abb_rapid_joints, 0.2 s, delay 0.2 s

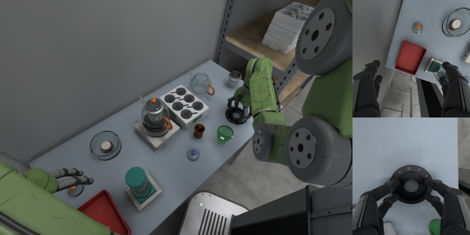R joints 76 -52 72 74 142 115 -74, 144 -455 26, 0 0 -100, -76 65 0, 50, tips 18 -31 146, 18 35 147, -18 36 147, -18 -35 147. L joints -5 -13 94 35 66 -155 154, 504 160 236, 0 0 -100, -13 -99 0, 126, tips 18 74 147, 18 -74 147, -18 -74 147, -18 74 147. Torso joints 777. Base. Camera 234 121 675, 21 -54 -81, -93 -38 1
T_ROB_R: MoveAbsJ [76.5,-51.8,71.6,74.1,141.9,115.2,-73.9], vmax, fine, tool0;
T_ROB_R: g_MoveTo 50.0;
T_ROB_R: Set_thumb [18.4,-31.3,146.4];
T_ROB_R: Set_index [18.4,34.7,147.1];
T_ROB_R: Set_middle [-18.4,35.6,146.6];
T_ROB_R: Set_ring [-18.4,-34.9,147.1];
T_ROB_L: MoveAbsJ [-5.0,-13.4,94.0,35.0,66.4,-155.2,153.6], vmax, fine, tool0;
T_ROB_L: g_MoveTo 126.1;
T_ROB_L: Set_thumb [18.4,74.0,146.6];
T_ROB_L: Set_index [18.4,-74.1,146.5];
T_ROB_L: Set_middle [-18.4,-74.1,146.5];
T_ROB_L: Set_ring [-18.4,74.1,146.5];
Set_torso [777.3];
Set_base [0.0,0.0,0.0];

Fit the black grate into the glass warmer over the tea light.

T_ROB_R: MoveAbsJ [75.0,-54.0,77.9,75.3,137.4,123.2,-77.0], vmax, fine, tool0;
T_ROB_R: g_MoveTo 35.0;
T_ROB_R: Set_thumb [18.3,-21.5,144.2];
T_ROB_R: Set_index [18.4,15.8,143.1];
T_ROB_R: Set_middle [-18.4,19.8,143.7];
T_ROB_R: Set_ring [-18.4,-15.7,143.1];
